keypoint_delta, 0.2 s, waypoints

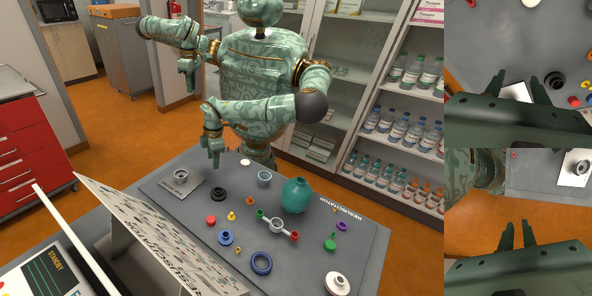R -118 355 862, 0 100 0, -33 0 -94, 18. L -24 546 637, -1 100 -1, 34 -1 -94, 53. Base. Camera 625, 1 61 79, 100 -2 0

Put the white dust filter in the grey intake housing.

R500500500500500500500500500 L547506520502501503501501503 B500500500
